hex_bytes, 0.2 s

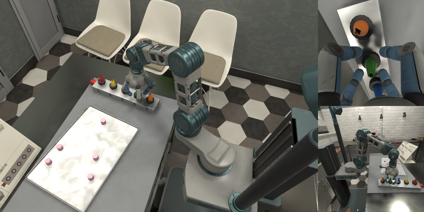R -61 915 777, 0 100 0, -99 0 -15, 53, tips 0 -36 157, 36 0 157, 0 36 157, -36 0 157. Base. Camera 993, 4 79 61, 100 -5 0

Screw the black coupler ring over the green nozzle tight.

7FB80181480180168DB7B80081A8007E68008008007E680081A800800800800800
